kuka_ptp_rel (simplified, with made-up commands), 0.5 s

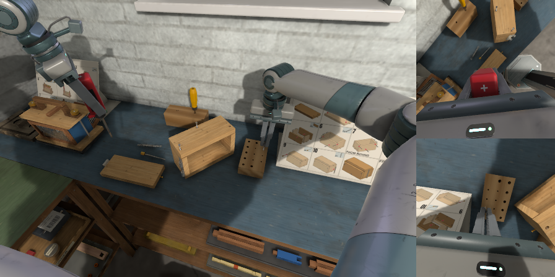R joints 93 30 -100 83 93 -82 -128, 694 -187 83, 0 0 -100, 0 100 0, 6. L joints 126 63 -104 124 -71 83 -160, 499 296 295, 18 -16 -97, -64 -77 1, 42. Torso joints 712. Base. Camera 131 -166 636, 67 24 -70, 30 -95 -4

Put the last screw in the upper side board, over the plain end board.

R: PTP_REL {A1 6.60, A2 -3.61, A3 2.21, A4 -1.23, A5 5.18, A6 -5.97, A7 11.61}
R: GRIP(0.2)
L: PTP_REL {A1 0.03, A2 -0.03, A3 0.02, A4 -0.07, A5 0.06, A6 0.05, A7 -0.04}
L: GRIP(32.7)
